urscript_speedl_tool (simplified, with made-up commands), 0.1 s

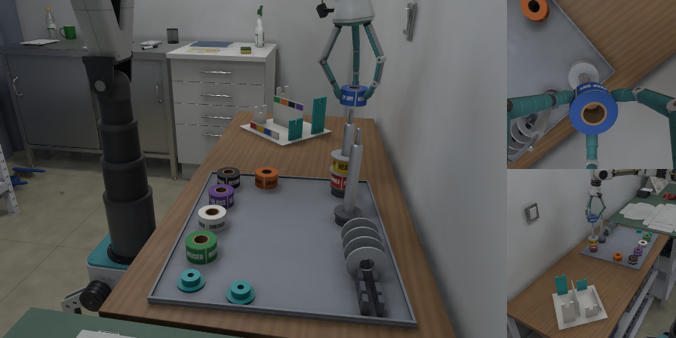R 222 205 845, 12 99 3, 97 -13 19, 51, tips 0 -30 199, 28 17 199, -28 17 199. Base. Camera 466, 0 42 91, 100 -1 0

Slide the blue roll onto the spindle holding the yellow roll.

speedl(in_tool([0.000, -0.009, 0.098, -0.04, 0.02, 0.00]), a=5)
rq_move(202)
set_thumb([0.000, 0.000, 0.000])
set_index([0.000, 0.000, 0.000])
set_middle([0.000, 0.000, 0.000])
set_base([0.000, 0.000, 0.00])
